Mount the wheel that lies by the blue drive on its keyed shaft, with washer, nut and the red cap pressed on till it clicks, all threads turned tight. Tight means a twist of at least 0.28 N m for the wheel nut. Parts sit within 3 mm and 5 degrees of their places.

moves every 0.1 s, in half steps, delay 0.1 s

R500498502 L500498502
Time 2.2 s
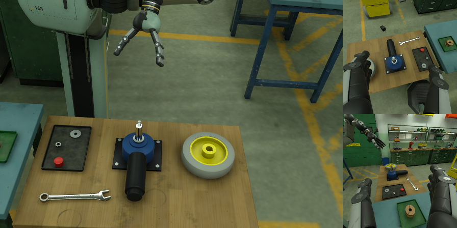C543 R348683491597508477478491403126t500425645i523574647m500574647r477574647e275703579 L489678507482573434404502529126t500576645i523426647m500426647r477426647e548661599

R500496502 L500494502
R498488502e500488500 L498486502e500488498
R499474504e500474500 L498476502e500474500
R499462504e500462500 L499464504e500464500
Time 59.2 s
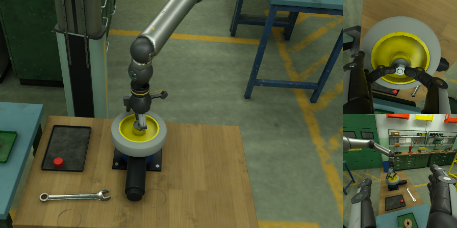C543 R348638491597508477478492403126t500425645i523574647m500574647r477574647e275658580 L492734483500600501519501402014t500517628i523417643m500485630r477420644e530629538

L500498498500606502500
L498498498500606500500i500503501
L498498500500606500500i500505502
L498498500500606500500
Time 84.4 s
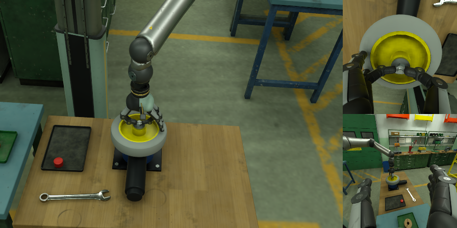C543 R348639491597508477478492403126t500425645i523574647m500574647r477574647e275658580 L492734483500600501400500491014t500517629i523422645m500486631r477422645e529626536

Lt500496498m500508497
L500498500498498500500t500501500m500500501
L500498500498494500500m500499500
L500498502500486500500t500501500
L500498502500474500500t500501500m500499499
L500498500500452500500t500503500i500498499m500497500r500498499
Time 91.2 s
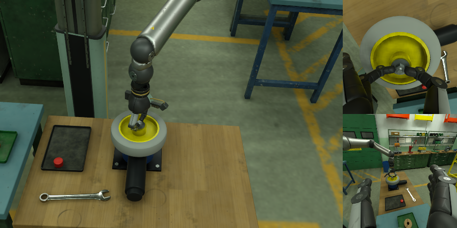C543 R348638491597508477478492403126t500425645i523574647m500574647r477574647e275658580 L492734483500600500460500408016t500518630i523397629m500484631r477398629e530628537

L499500504500532500500t500493495i500503503m500515491r500503502
L501500504500534500500t500487491i500506505m500524484r500505504
L500500502500534500500t500486490i500507505m500524483r500506505
L500500502500534500500t500484490i500506505m500525483r500506505
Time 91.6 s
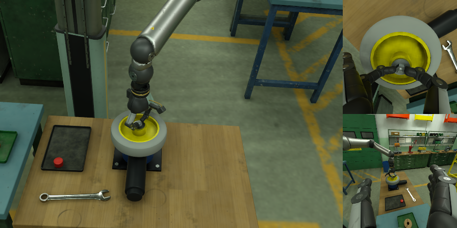C543 R348638490597508477478492403126t500425645i523574647m500574647r477574647e275658580 L492734483500600500440500420015t500518629i523401632m500485630r477401632e530628537

L499500504500536500500i500506505m500526483r500506505
L499502504500536500500i500507505r500507504
L499502504500536500500r500507504
L499502506500534500500i500504503r500507504
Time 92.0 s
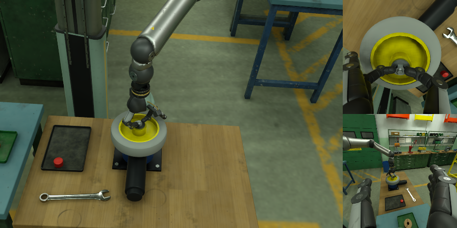C543 R348638490597508477478492403126t500425645i523574647m500574647r477574647e275658580 L492734483500600500421500438015t500518629i523409638m500485630r477409637e530627537

L499502506500536500500i500505503r500505503
L499502506502536500500i500505503r500505503e492494489
L499502506500534500500i500502501r500505503
L501500504500534500500i500502501r500504503
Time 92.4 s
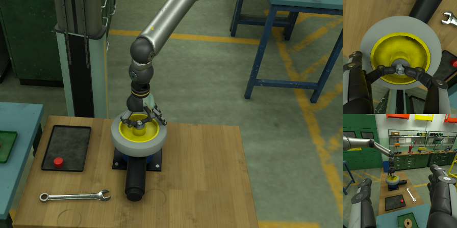C543 R348639491597508477478492403126t500425645i523574647m500574647r477574647e275658580 L492734483500600501408500461014t500518628i523415642m500485630r477415641e529627537

L501500504500534500500i500502501r500504503
L500500502500534500500r500505503
L500500502500532500500
L500500502500520500500i500502501m500524484
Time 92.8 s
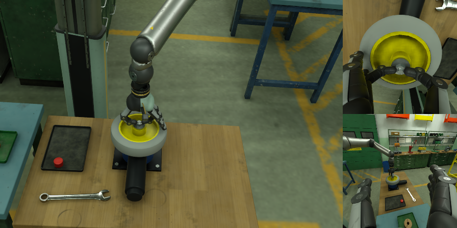C543 R348638491597508477478492403126t500425645i523574647m500574647r477574647e275658580 L492734483500600500401500485013t500517628i523416643m500486630r477420644e529626537

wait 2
L500500502t500488493m500519488
Lt500496498m500507497
L498498502500498500500t500501500i500499500m500501500
L498496500500496500500m500499500
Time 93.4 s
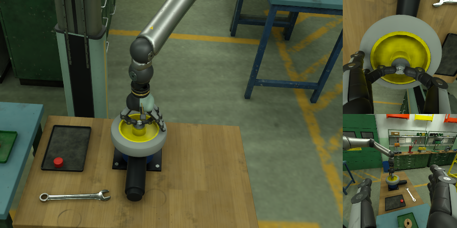C543 R348639491597508477478492403126t500425645i523574647m500574647r477574647e275658580 L492734483500600500400500491014t500518628i523418643m500486631r477422645e529626537

L498498500500488500500t500501500
L498498502498474500500t500501500m500499500
L500498502498452500500t500504500m500498500
L500498502500432500500t500505500i500495496m500495499r500492496
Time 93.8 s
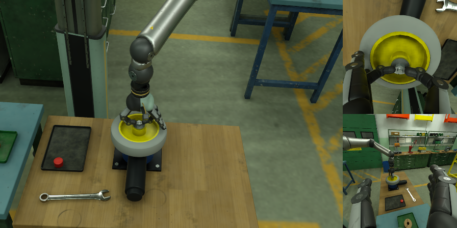C543 R348638490597508477478492403126t500425645i523574647m500574647r477574647e275658580 L492734483500600500403500476017t500519628i523416643m500484631r477422645e529626537

L500498502500426498500i500489493m500494499r500486492
L498498502500428498500t500502501m500497500r500485491
L499498504500430500500i500489492r500487491e497500496
L498498502498432500500r500488491
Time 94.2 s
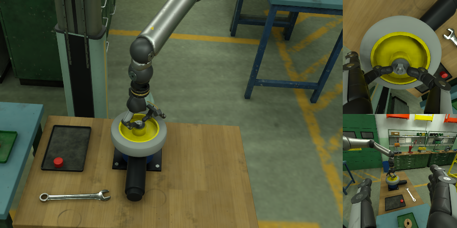C543 R348639491597508477478492403126t500425645i523574647m500574647r477574647e275658580 L492734483500600501430500429026t500523629i523406637m500479630r477409638e529628537

L500498502498438500500t500499500r500491493
L501498504500448500500i500495496r500494495
L500498502500468500500
hold
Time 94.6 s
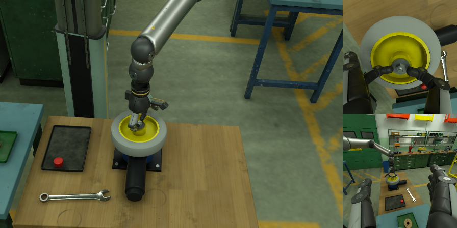C543 R348638491597508477478492403126t500425645i523574647m500574647r477574647e275658580 L492734483499600500466500406025t500522629i523404635m500479631r477399630e530628538

Li500496496r500499499
Li500496496
Lt500499500i500497497m500502500
L498496502t500495500m500505500
L498496500500502498500m500505500
L498496500500506498500m500505500
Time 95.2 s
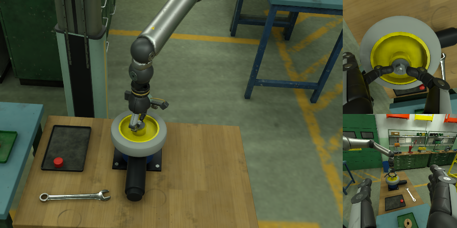C543 R348638491597508477478492403126t500425645i523574647m500574647r477574647e275658580 L492734483499600500467500406022t500521629i523401633m500481631r477398629e530628538

L498498502500508500500t500497500m500505500
L500498502500512500500t500497500m500500499
L500498502500520500500t500499500
L500500502500526500500t500496497i500498498m500511494r500502502
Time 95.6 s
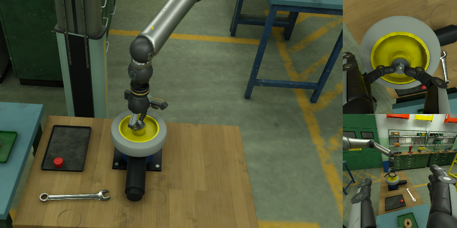C543 R348638491597508477478492403126t500425645i523574647m500574647r477574647e275658580 L492734483500600500461500408015t500517629i523401632m500484631r477398629e530628537

L498500502500530500500t500490493i500501500m500521488r500505504
L499500504500534500500t500486490i500504503m500526483r500506505
L498502502500534500500i500505504r500506505
L500502502500534500500t500485490i500504503m500526483r500506505
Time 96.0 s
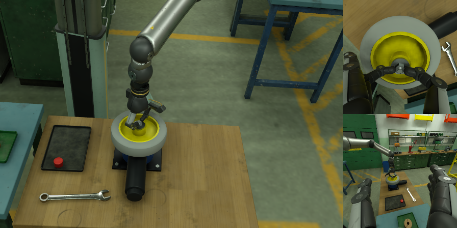C543 R348638491597508477478492403126t500425645i523574647m500574647r477574647e275658580 L492734483500600500442500419015t500517629i523405636m500484630r477401632e530628537

L500502502500536500500i500502502r500507505
L500502502500536500500i500502501r500507505e495492493
L502502502500536500500r500507504
L502502502500536500500i500502501r500507504
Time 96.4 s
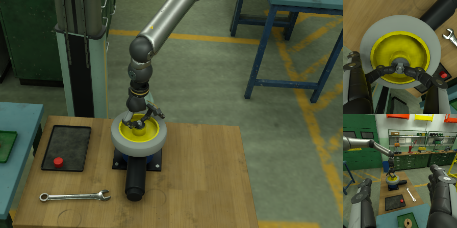C543 R348638491597508477478492403126t500425645i523574647m500574647r477574647e275658580 L491734483500600500423500436015t500517629i523410640m500484630r477409638e529627537

L502504500500534500500i500504502r500507504
L502504500500534500500i500505503r500507504
L502502500500534500500i500505503r500507504
L500502502502534500500i500505502
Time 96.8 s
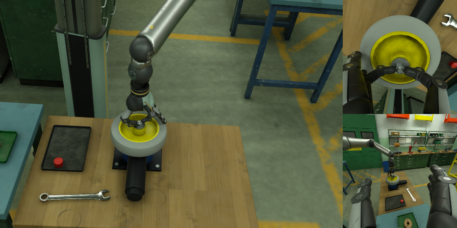C543 R348638491597508477478492403126t500425645i523574647m500574647r477574647e275658580 L492734483500600499409500458014t500517628i523414641m500485630r477417642e529626537

L500502502502534500500
L500502502500534500500
L500502502500530500500i500504502m500525484
L500502502500520500500
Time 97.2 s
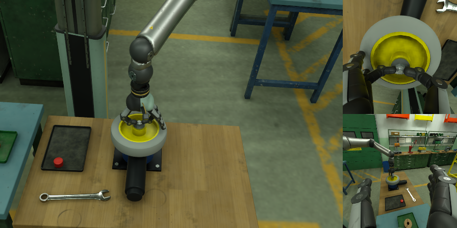C543 R348638491597508477478492403126t500425645i523574647m500574647r477574647e275658580 L492734483500600500402500483013t500517628i523419643m500486630r477421645e529626537

hold
L501502504
hold
Lt500488493m500520488
L499500504t500496498m500507497
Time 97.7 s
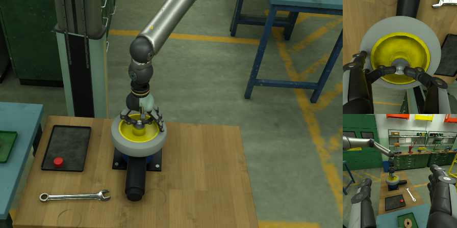C543 R348639491597508477478492403126t500425645i523574647m500574647r477574647e275658580 L492734483500600500400500491013t500517628i523422645m500486630r477421645e529626537

L498500502500500500500t500501500m500501500
L498498502500498500500m500499500
L498498502500496500500t500502500
L498498502500488500500m500499500
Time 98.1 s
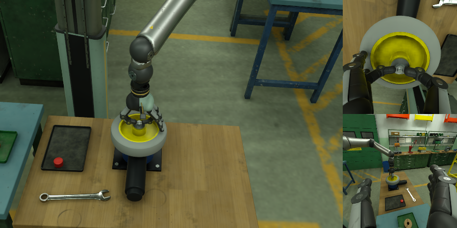C543 R348638491597508477478492403126t500425645i523574647m500574647r477574647e275658580 L492734483500600500401500489015t500518628i523422645m500484631r477421645e529626537

L498498502500474500500t500504500m500497500
L500498502500452500500t500504500i500492496m500495499r500492496
L500498502498432498500i500486492m500495500r500486492
L500498502498426498500t500502501i500481488m500497500r500486492e497500496
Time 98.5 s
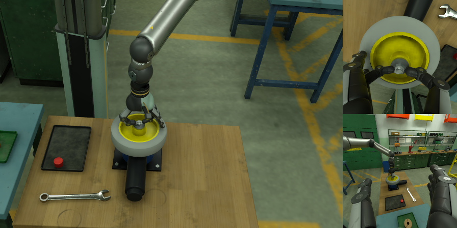C543 R348639490597508477478492403126t500425645i523574647m500574647r477574647e275658580 L492734483500600500407500463022t500521628i523419644m500481630r477418644e529627537

L498498502500428500500i500485490m500499500r500488492
L498498502500430500500i500489492r500490492
L501500504500430500500i500493494m500501500r500492494
L500498502498438500500i500495496r500493494
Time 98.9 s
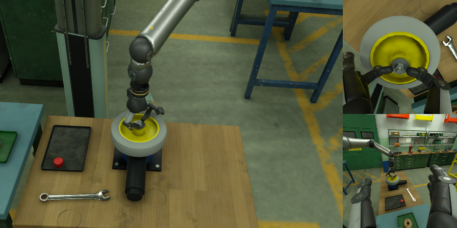C543 R348638491597508477478492403126t500425645i523574647m500574647r477574647e275658580 L491734483500600500440500420025t500522629i523402633m500479630r477403634e529627537

L500498502500450500500
L498498502500470500500
hold
hold
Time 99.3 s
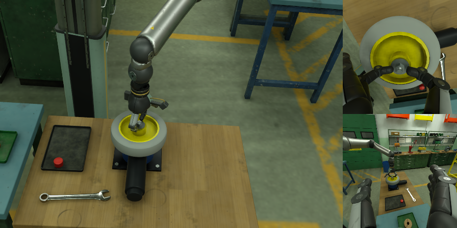C543 R348638491597508477478492403126t500425645i523574647m500574647r477574647e275658580 L492734483500600500468500405025t500522629i523398629m500480630r477398630e530628537

hold
Lt500497500m500503500
L501498504500502500500t500495500m500505500
L501498504500506500500
L500498502500508500500t500496500m500505500
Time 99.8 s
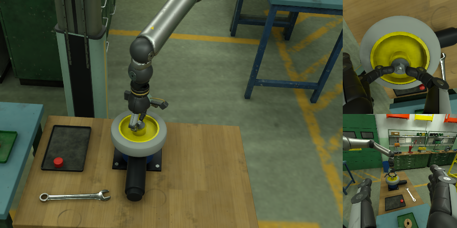C543 R348638491597508477478492403126t500425645i523574647m500574647r477574647e275658580 L492734483500600500466500406019t500520629i523398629m500483631r477398629e530628537

L500498502500514500500t500497500m500505500
L500498502500518500500t500499499m500504498
L500500502500522500500t500493495i500504504m500514492r500504504
L500502502500526500500t500488491i500506505m500522484r500506505
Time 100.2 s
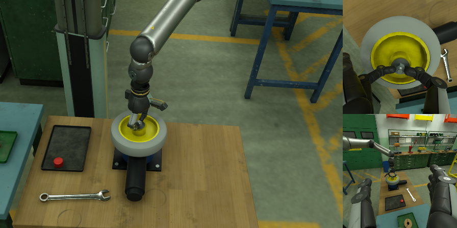C543 R348638491597508477478492403126t500425645i523574647m500574647r477574647e275658580 L492734483500600500456500410015t500518629i523398629m500485631r477398629e530628537

L501502504500526500500t500486490i500506505m500524483r500506505
L499502504500526500500t500484490i500506505m500525483r500506505
L501502504500526500500i500506505r500506505
L501502504500526500500i500507505r500507505
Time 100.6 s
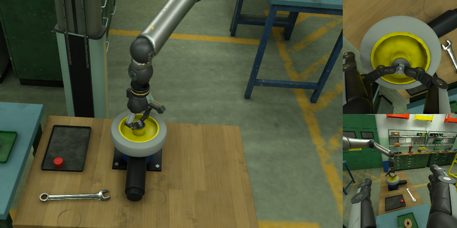C543 R348638491597508477478492403126t500425645i523574647m500574647r477574647e275658580 L492734483500600500440500420015t500518629i523404635m500485630r477404635e530628537

L501502504500518500500
Le495492493
Li500504503r500504503
Li500505503r500505503
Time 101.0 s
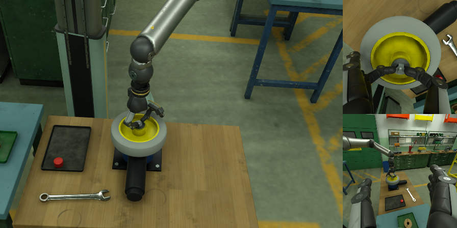C543 R348638491597508477478492403126t500425645i523574647m500574647r477574647e275658580 L492734483500600500433500426015t500518629i523411640m500485630r477411640e530627537

Lt500488493i500504502m500521488r500504502
L499500504t500496498i500499499m500508497r500500499
L499498504t500501500i500496497m500501500r500496497
Lm500499500
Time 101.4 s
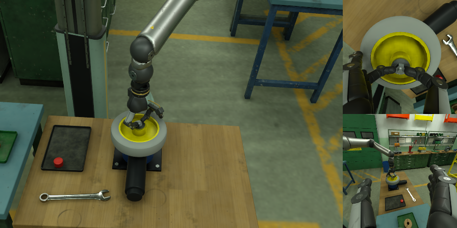C543 R348639491597508477478492403126t500425645i523574647m500574647r477574647e275658580 L492734483500600500433500426015t500518629i523414641m500485631r477414641e530627537

Lt500501500
L500498502t500501500m500499500
Lt500503500m500497500
Lt500508501i500495497m500492500r500495497
Lt500509501i500491494m500492500r500491494
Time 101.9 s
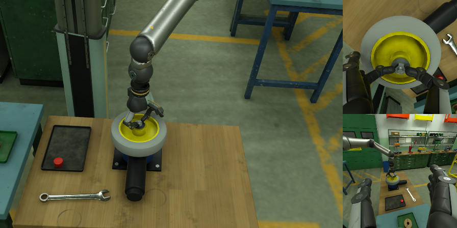C543 R348638491597508477478492403126t500425645i523574647m500574647r477574647e275658580 L492734483500600500432500427020t500520629i523411639m500482631r477411639e530627537

Lt500505500i500490492m500495500r500490492
Lt500501500i500492494r500492493
L500496502i500495495r500494495
L500484502i500496497
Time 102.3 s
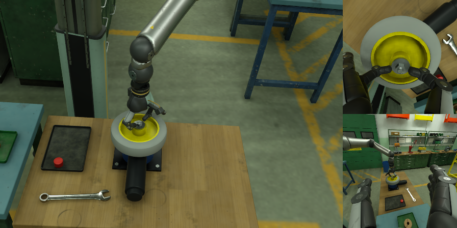C543 R348638491597508477478492403126t500425645i523574647m500574647r477574647e275658580 L492734483500600500432500427032t500526629i523400632m500476631r477401632e530627537

L498474502
L498472502r500499499
L498476502
L500482502
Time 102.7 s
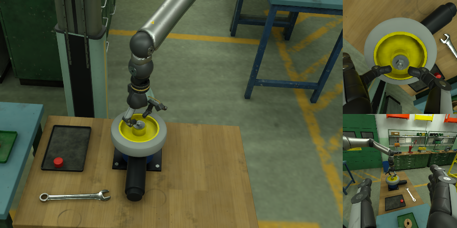C543 R348638491597508477478492403126t500425645i523574647m500574647r477574647e275658580 L492729483500600500432500427032t500526629i523397629m500476631r477398629e530625538

L500488502
L500492502
hold
hold
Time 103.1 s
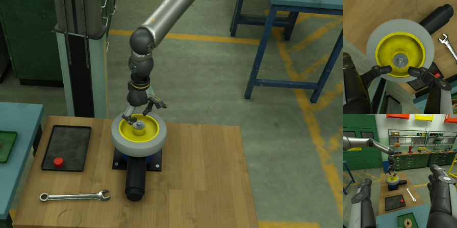C543 R348639491597508477478492403126t500425645i523574647m500574647r477574647e275658580 L492727483500600500432500427032t500526629i523398629m500476631r477397629e531625539

hold
Lt500502502m500498502
Lt500510509m500488510
Lt500528517m500470517
Lt500544514m500462514
Lt500539508m500466507
Lt500526501m500477500
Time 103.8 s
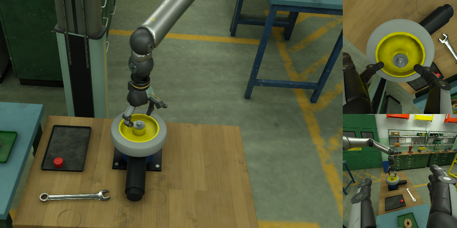C543 R348638491597508477478492403126t500425645i523574647m500574647r477574647e275658580 L492727483500600500432500427080t500548645i523398629m500449647r477397629e531625538

Lt500513498
Lm500495499
hold
L490486500498504500500t500497500m500503500
